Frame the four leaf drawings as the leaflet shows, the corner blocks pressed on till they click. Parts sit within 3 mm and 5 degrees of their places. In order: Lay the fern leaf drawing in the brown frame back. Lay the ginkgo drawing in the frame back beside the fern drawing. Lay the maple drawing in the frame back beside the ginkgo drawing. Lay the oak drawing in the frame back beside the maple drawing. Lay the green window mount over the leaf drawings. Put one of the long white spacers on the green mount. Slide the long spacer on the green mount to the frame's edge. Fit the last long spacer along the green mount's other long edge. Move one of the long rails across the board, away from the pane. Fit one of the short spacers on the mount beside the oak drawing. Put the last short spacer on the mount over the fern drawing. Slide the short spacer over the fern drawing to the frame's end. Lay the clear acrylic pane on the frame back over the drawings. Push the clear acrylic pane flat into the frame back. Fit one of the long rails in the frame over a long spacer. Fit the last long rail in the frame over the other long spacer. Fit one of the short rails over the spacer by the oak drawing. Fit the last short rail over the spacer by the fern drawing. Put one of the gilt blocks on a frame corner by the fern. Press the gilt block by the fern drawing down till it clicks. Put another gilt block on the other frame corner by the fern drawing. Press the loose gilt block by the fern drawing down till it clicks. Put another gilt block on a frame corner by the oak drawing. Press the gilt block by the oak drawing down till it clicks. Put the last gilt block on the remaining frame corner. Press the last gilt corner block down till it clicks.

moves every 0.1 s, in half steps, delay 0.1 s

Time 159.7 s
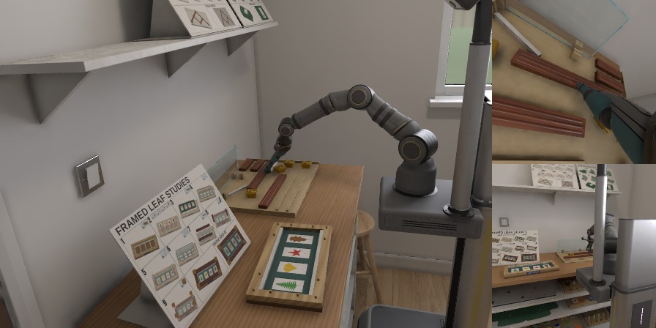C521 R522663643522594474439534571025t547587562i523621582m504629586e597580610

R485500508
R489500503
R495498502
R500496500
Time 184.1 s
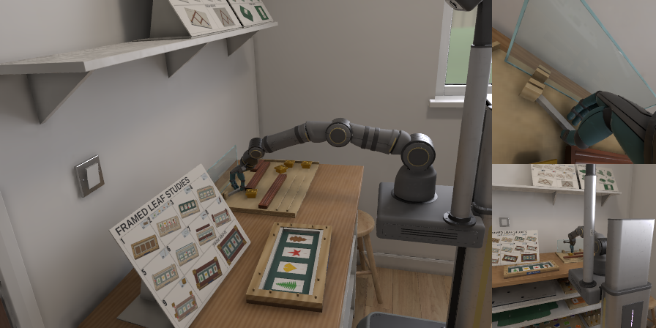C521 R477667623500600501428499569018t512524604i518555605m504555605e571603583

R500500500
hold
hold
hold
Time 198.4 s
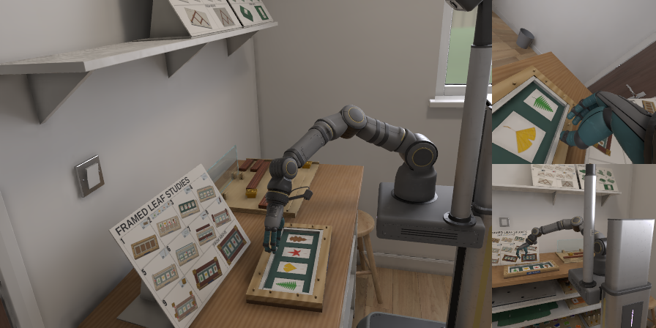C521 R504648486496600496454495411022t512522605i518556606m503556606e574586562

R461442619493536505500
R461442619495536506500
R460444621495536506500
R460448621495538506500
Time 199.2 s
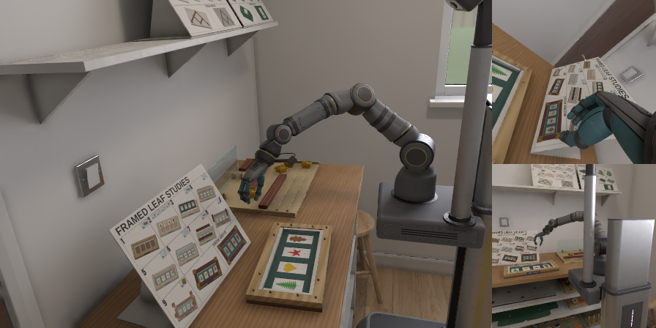C521 R491630526486599492422484439022t512522605i518556606m503556606e586573579

R466466628496536507500
R465470630496536507500
R467476631498536508500
R467480631498536508500
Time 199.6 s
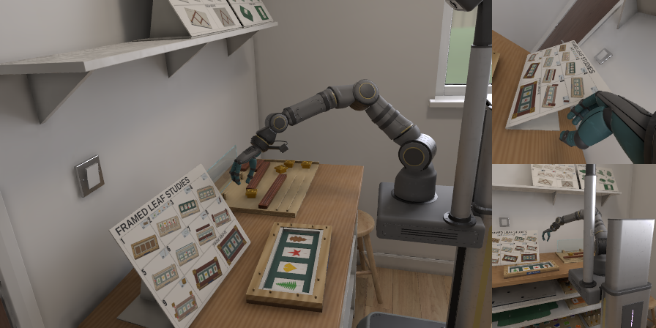C521 R484624547481598493412480457022t512522605i518556606m503556606e590571583

R468482632497536510500
R468486632497536510500
R468490632497536510500
R470494633500534509500
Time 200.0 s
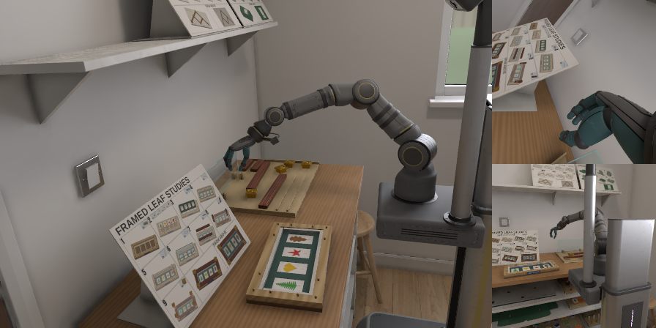C521 R478621569475597495406474476022t512522605i518556606m503556606e591571586

R470498633500534509500
R470498633500534509500
R470500633500534509500
R471500631500534509500
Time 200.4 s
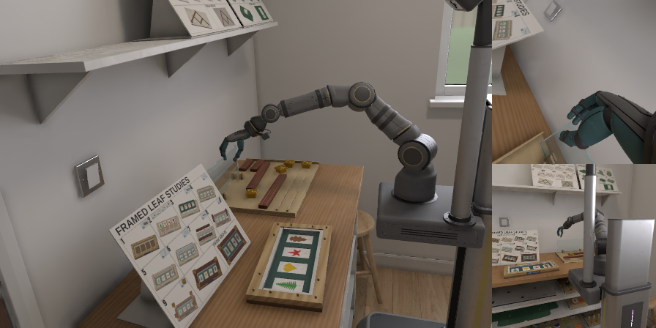C521 R473621591470595500405470495022t512522605i518556606m503556606e590575589

R473500632500534509500
R473500632500536509500
R471502631500534509500
R471508622503532508500
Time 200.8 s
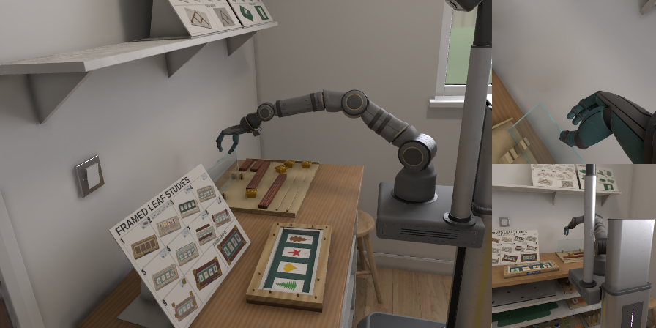C521 R468621614466594506407465514022t512522605i518556606m503556606e585582591

R473516610501528507500
R483530577502520505500
R492542541
R497534514
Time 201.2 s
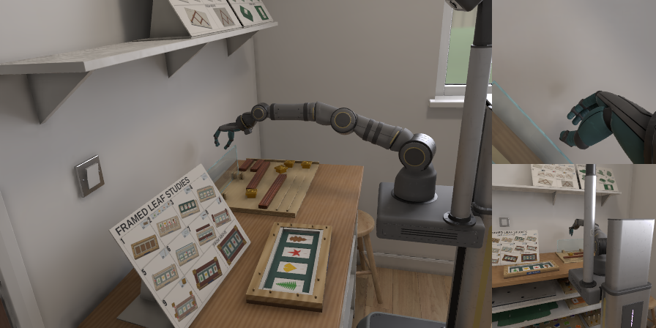C521 R463623632464593512412462529022t512522605i518556606m503556606e576597592

R500520504
hold
hold
hold
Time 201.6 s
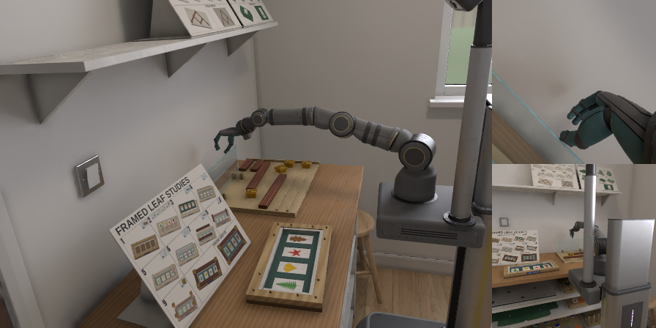C521 R463628634463592513413461530022t512522605i518556606m503556606e576599593

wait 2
R500514500500502500500
R500532500
R500542500
R502544501
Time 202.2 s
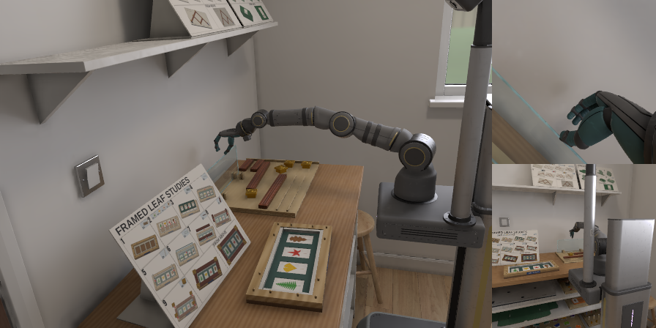C521 R463630634463592513413461531022t512522605i518556606m503556606e576599593

R502536501
R502528501
R502516501
hold
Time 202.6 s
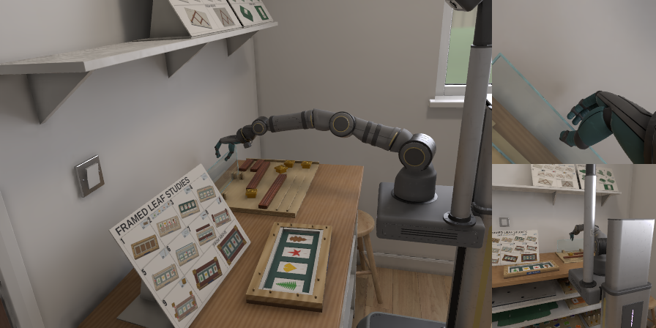C521 R463636634463592513413461531022t512522605i518556606m503556606e577599593

hold
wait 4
Rt500506500i500493500m500494500
hold
Rt500506500i500493500m500494500
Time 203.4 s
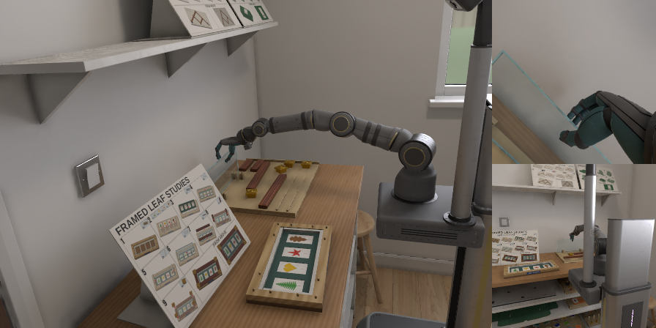C521 R463637634464592513413461531019t512523605i518555606m503555606e577599594

Rt500505500i500493500m500494500
Rt500505500i500493500m500494500
Rt500505500i500493499m500494499
Rt500505500m500495499
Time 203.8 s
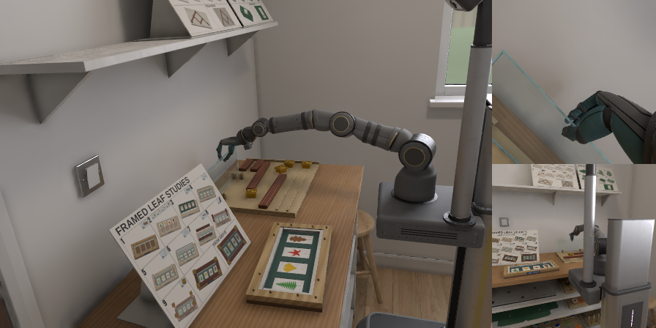C521 R463637634464592513413461531004t512530605i518546606m503547606e577599594

Rt501504499i499496499m500498499
Rt501510496i499493497m500498498
Rt502516493i499488495m500496497
R500492500t502517493i499488495m500495498
R500474500
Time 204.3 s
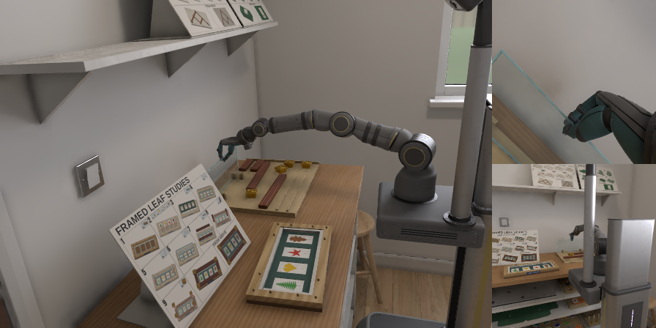C521 R463637634464592513413461531000t513532604i519543606m503544605e577599594

R500458500
R500448500
R503446499
R508448497499500497500
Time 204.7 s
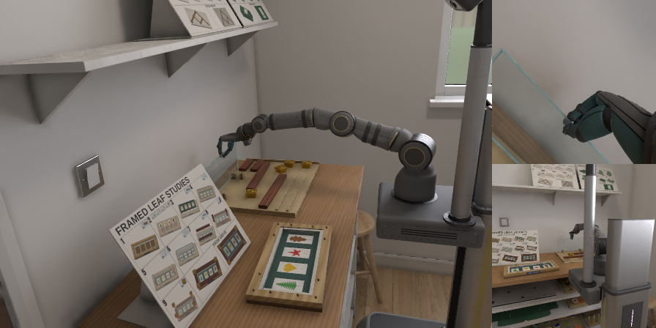C521 R463632634464592513413461531000t513533604i520542606m503543605e577598593

R522458493496500491500
R540472487494500481500
R559482481490500472500
R574490475488500467500
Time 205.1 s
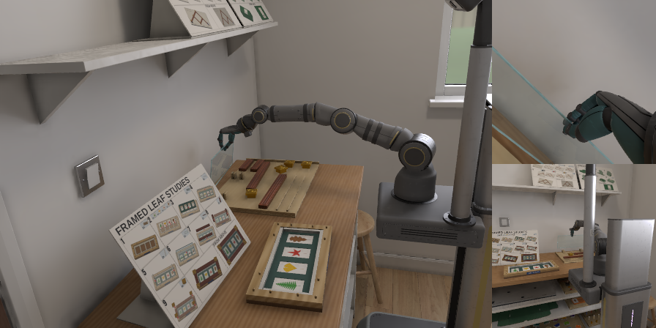C521 R466625633468594512412466532000t513533604i519541605m503544605e578594592

R580492471485500463500
R580494471486500461500i497491496m501495497
R571494476488500467500
R557496480490500472500e519476503
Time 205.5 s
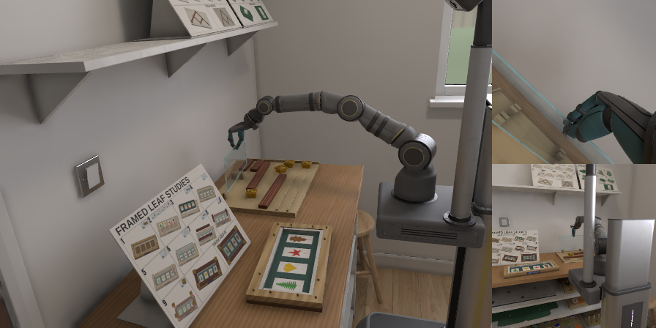C521 R479624628487599505407486534000t512533604i519541605m503544605e584584592

R539496486492500480500
R522498493
hold
hold
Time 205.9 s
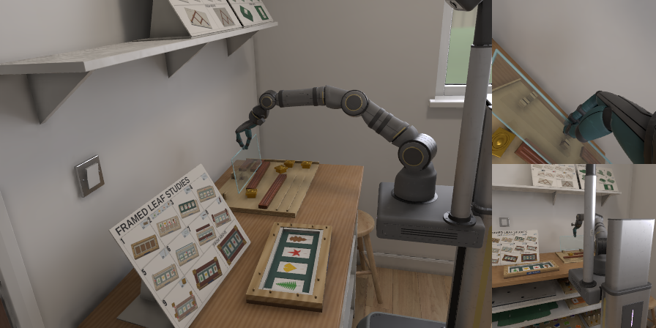C521 R487624626500600500406500534000t512533604i517542605m503543605e586580592

hold
hold
R513496480503484495500
R525492455505468489500
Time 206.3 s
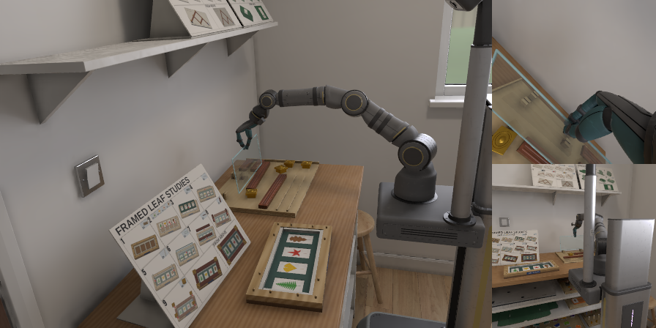C521 R487624625500600500406500534000t512533604i517542605m503543605e586580592

R543488425508450484500
R555486407510438480500
R561484394511432479500
R563484391512428477500
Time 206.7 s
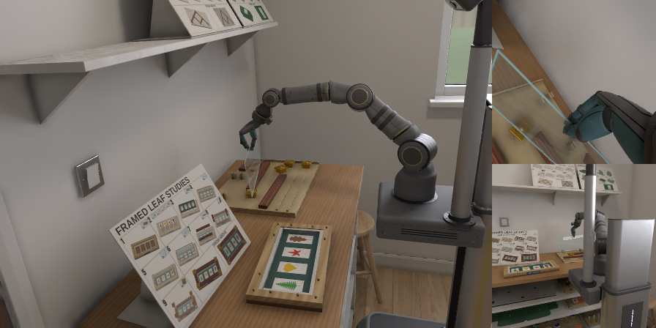C521 R493622616507600505401506511000t512533604i517542605m503543605e591574591

R564484389510426476500
R564484389510426476500
R564484389510426476500
R562486388512426477500
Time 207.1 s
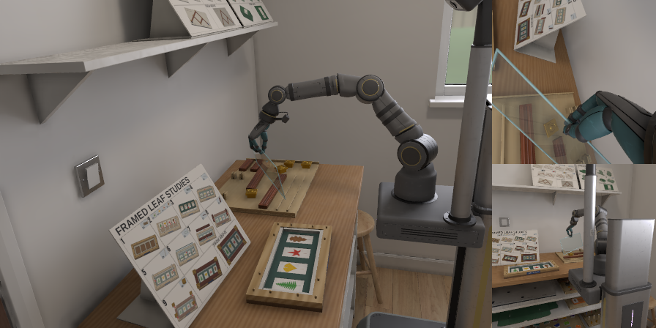C521 R504620598515597517406519471000t512533604i517542605m503543605e598567588

R560488387514426478500
R557490385514426480500
R552494385515426483500
R549498386516426486500
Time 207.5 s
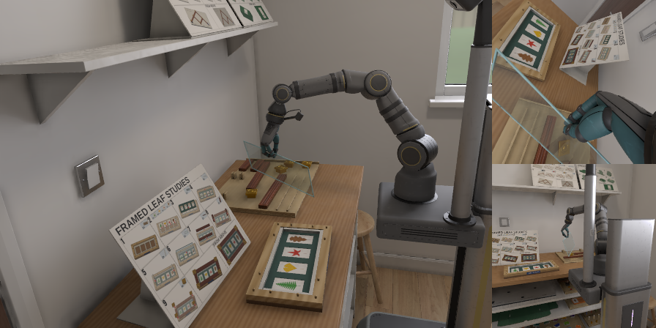C521 R514618579516593531429533438000t512533604i517542605m503543605e601563583

R545502386518426487500
R542502387521426490500
R538506387522426493500e491498473
R532508388522426496500
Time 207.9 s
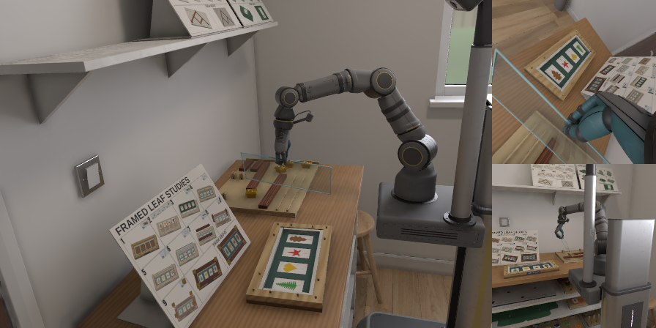C521 R521618561506588547464545419000t512533604i517542605m503543605e601561578

R530512389523426498500
R525516389524426501500
R523520390522428505500
R517522392523428507500
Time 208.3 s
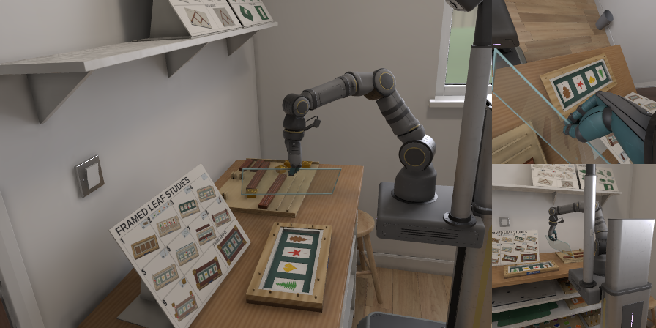C521 R526620542485581556500557418000t512533604i517542605m503543605e599561573

R512522394522428509500t501517493i500491496m500497498
R509524395523428512500
R508526396522428514500
R507528398520426513500
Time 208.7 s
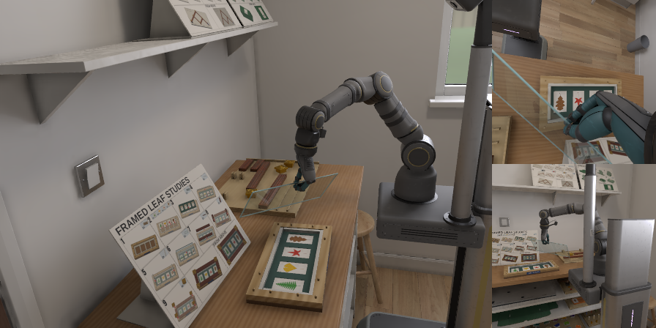C521 R527623524458572555529568433000t512533604i518542605m503543604e595563566

R506528400520426513500
R506528400520426513500
R504530403522430514500
R505532411520436513500
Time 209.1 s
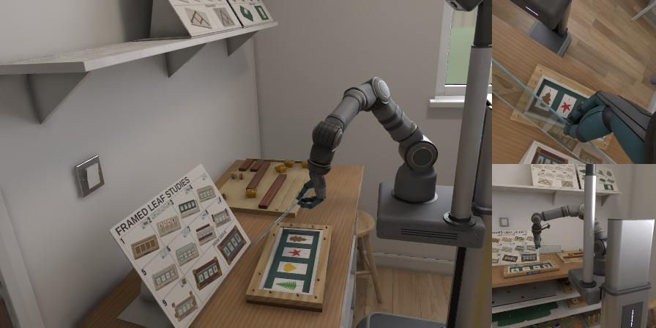C521 R527628506432562539547578459000t512533604i518542605m503544604e590567559

R503540437513454509500
R502544465506472505500
R501534489
R500518500
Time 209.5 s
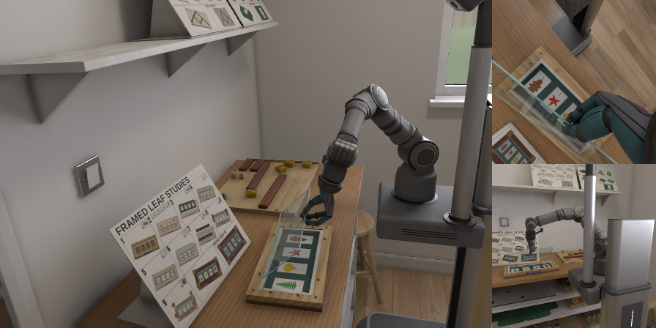C521 R528634493419555522552584481000t512533604i518542605m503544604e587570552

hold
hold
hold
hold
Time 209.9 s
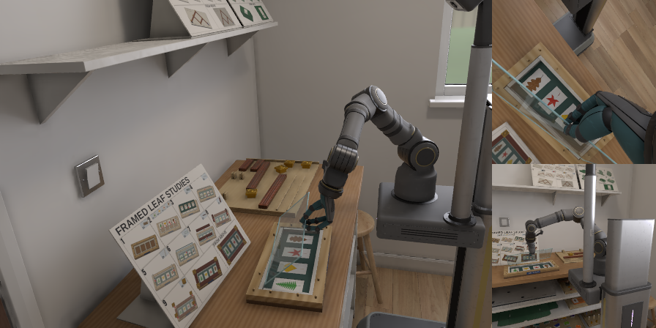C521 R527637493419554521552584482000t512533604i518542605m503544604e587571552

Rt503517493i498492497
hold
hold
hold
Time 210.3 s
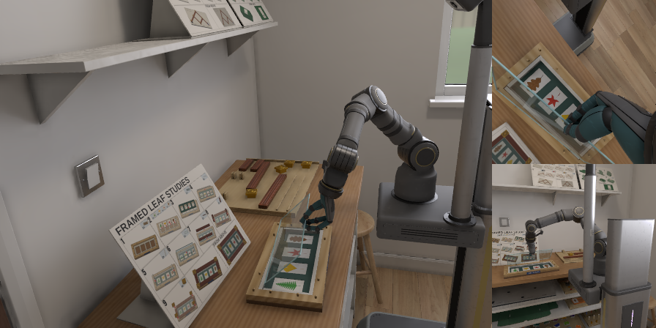C521 R527637493419555521552584482000t512533604i517542606m503544604e587571552

R502506501496504503500e494504504
R502512501492508503500e495502506
R504516502489510503500
R503514504490508502500
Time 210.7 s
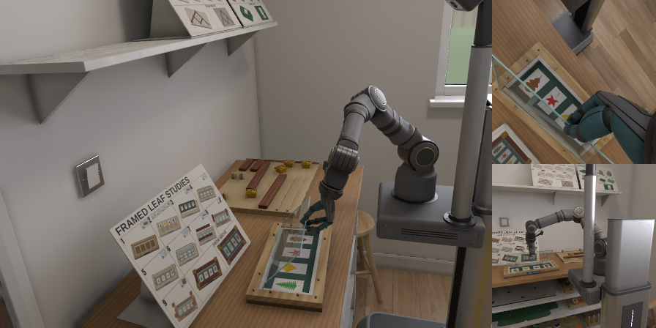C521 R528638492419554522551584480000t512533604i516542605m503544604e586571553

R503508504495506502500
hold
hold
hold
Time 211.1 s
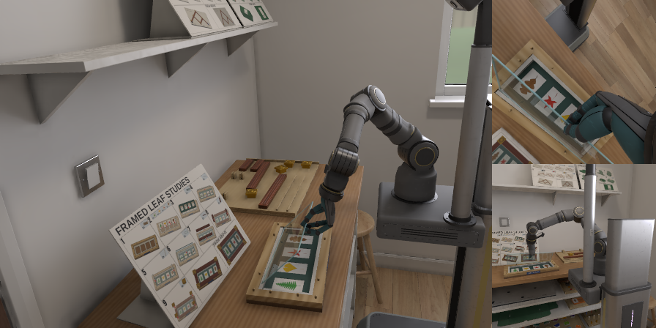C521 R528640493419554523549583475000t512533604i516542605m503544604e586571553

hold
hold
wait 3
R499498502503498499500i500490496m501497499
R497496501507498499500
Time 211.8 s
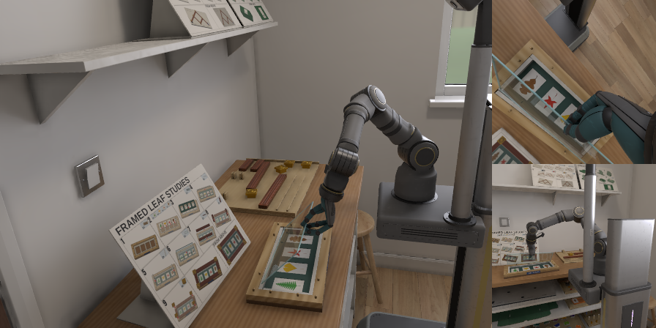C521 R528640493419554523549583475000t512533604i516542605m503544604e586571553

R496494503510498498500
R496494503510498498500
hold
hold
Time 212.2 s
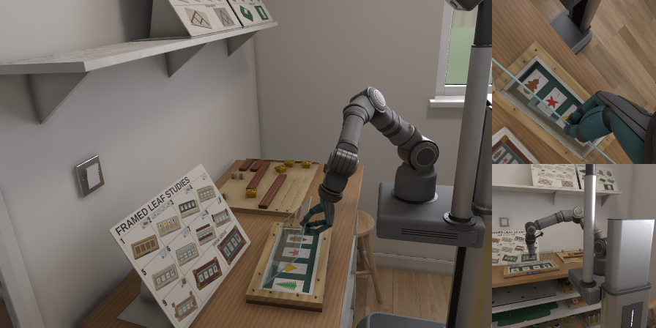C521 R527639493420554524550584480000t512533604i517542605m504544605e585572552

hold
hold
hold
hold
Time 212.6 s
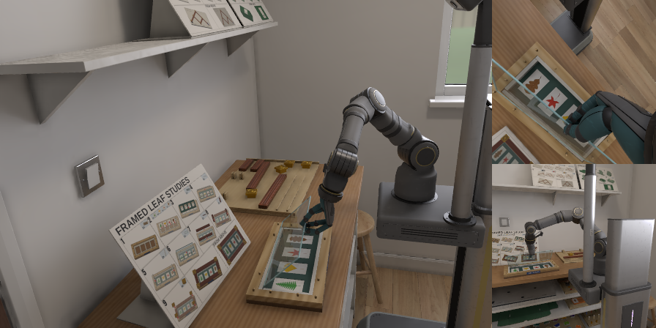C521 R527639493420554525551584480000t512533604i517542605m504544605e585572551

hold
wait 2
R501498503495502502500
R501498503492506503500
hold
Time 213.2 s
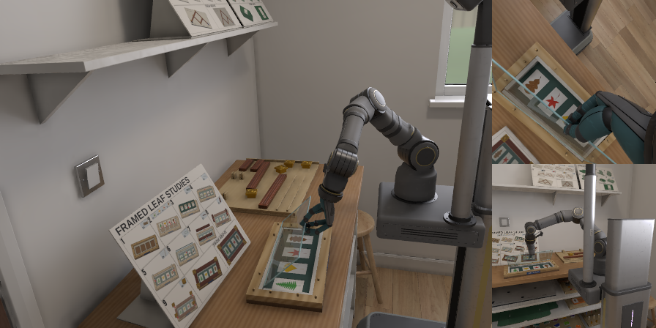C521 R527639493420554524550584480000t512533604i517542605m504544605e585572551

hold
R499498502497500501500
hold
hold
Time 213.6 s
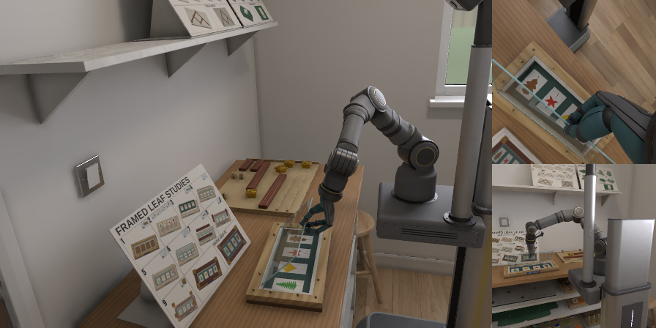C521 R527639493420554525549584476000t512533604i517542605m504544605e586571552

hold
hold
Rt502518492i500492496m500497499
hold
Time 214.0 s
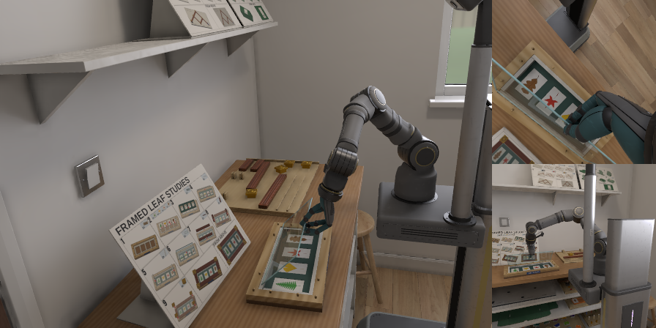C521 R527639493420554524549584476000t512533604i517542605m504544605e586571552

hold
R498498504497500501500
R497500505492500503500
R496506507
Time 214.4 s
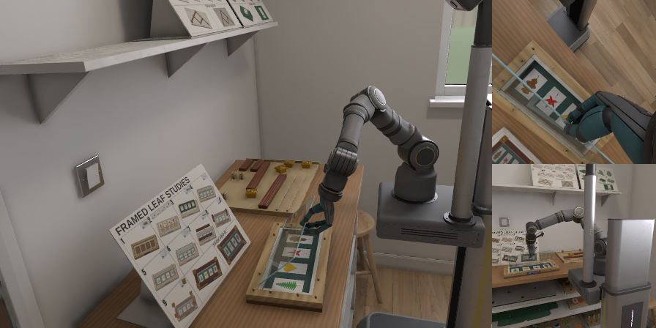C521 R527639493420554524549584475000t512533604i518542605m504545605e586571553

R495512504
R495512504
R498510504
R501504507
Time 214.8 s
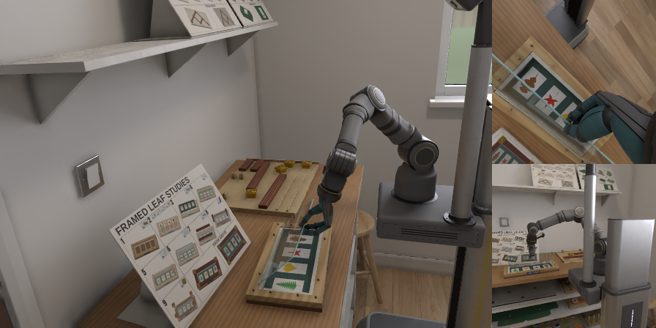C521 R526641493419554522548583473000t512533604i518543605m504545605e586571554

R503500511
hold
R502500505
R500504500505500498500
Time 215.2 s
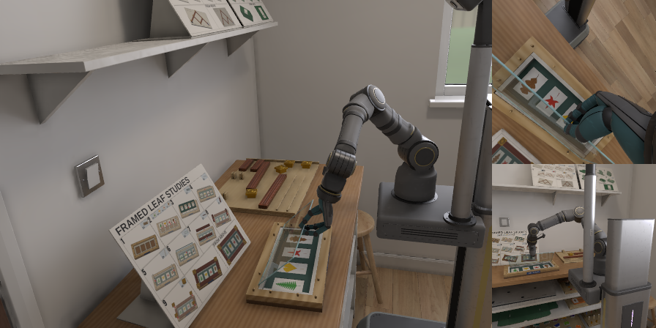C521 R527641494419554522548583473000t512533604i518543605m504545605e586571554

R497506496508500497500
R495504497
R492502498
R488500501t503517493i499492497m500496498
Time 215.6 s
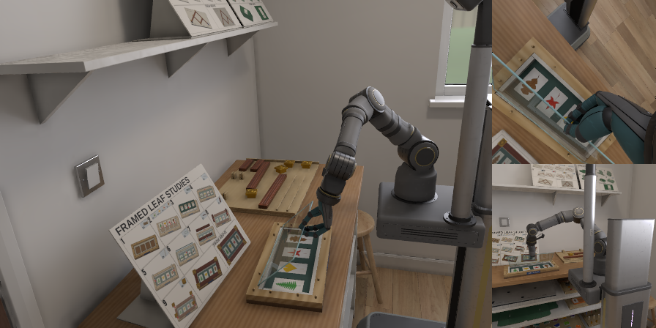C521 R526643494420554524549583475000t512534604i518543605m504545605e585572553

R489500503
R497506501
R509512500
R515518497
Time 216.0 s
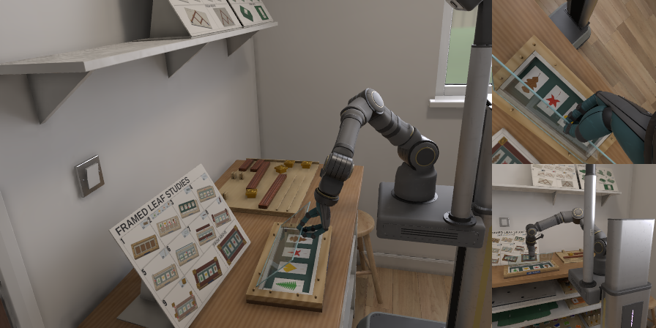C521 R525643494420554524549584476000t513533604i519543605m503544605e584573552

R517522497
R517522497
R517524497
R517524497
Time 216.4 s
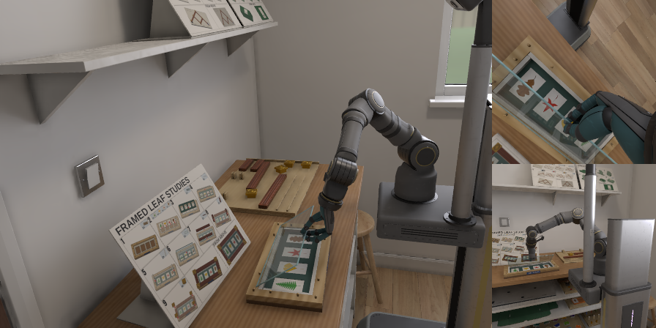C521 R528646493420554524549584476000t513534604i519543605m503545605e584573551

R514524498
R512516499
R506508501
hold
